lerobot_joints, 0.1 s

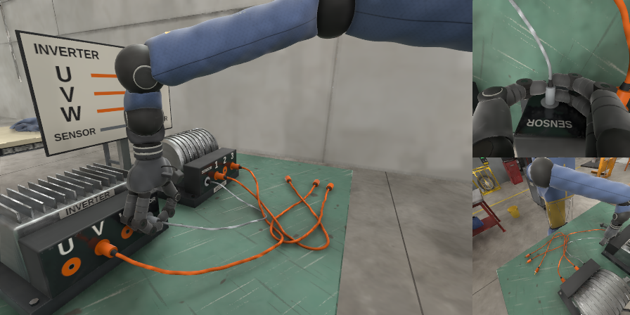R joints 105 6 -116 80 -68 18 57, 843 81 58, 0 0 -100, -30 96 0, 6, tips 0 -17 158, 15 9 159, -15 14 160. Torso joints 619. Base. Camera 360 299 389, 67 -68 -30, -71 -70 1
{"j1.pos": 104.8, "j2.pos": 6.4, "j3.pos": -116.2, "j4.pos": 80.2, "j5.pos": -68.4, "j6.pos": 18.2, "j7.pos": 56.8, "grip.pos": 4, "thumb_x.pos": 0.0, "thumb_y.pos": -17.4, "thumb_z.pos": 157.9, "index_x.pos": 15.2, "index_y.pos": 8.6, "index_z.pos": 158.9, "middle_x.pos": -15.2, "middle_y.pos": 13.7, "middle_z.pos": 160.2, "t1.pos": 618.9, "forward.pos": 0.0, "left.pos": 0.0, "turn_left.pos": 0.0}

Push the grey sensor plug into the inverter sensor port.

{"j1.pos": 105.0, "j2.pos": 6.3, "j3.pos": -116.1, "j4.pos": 80.0, "j5.pos": -68.4, "j6.pos": 18.2, "j7.pos": 56.7, "grip.pos": 0, "thumb_x.pos": 0.0, "thumb_y.pos": -0.1, "thumb_z.pos": 146.8, "index_x.pos": 15.2, "index_y.pos": -4.7, "index_z.pos": 151.0, "middle_x.pos": -15.2, "middle_y.pos": -1.8, "middle_z.pos": 151.2, "t1.pos": 619.0, "forward.pos": 0.1, "left.pos": 0.0, "turn_left.pos": 0.0}
